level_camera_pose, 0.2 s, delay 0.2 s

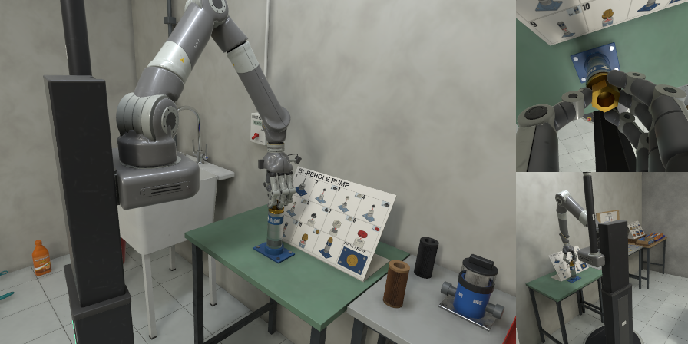R 80 455 1114, 5 99 -9, 42 -10 -90, 31, tips 0 -24 176, 30 15 176, 0 30 179, -30 15 176. Base. Camera 659, 1 30 95, 100 -4 0
R520614528505599491542490410031t500500500i500500500m500500500r500500500 B500500500

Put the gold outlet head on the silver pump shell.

R521614528496599489455489412016t500509497m500481494r500501500
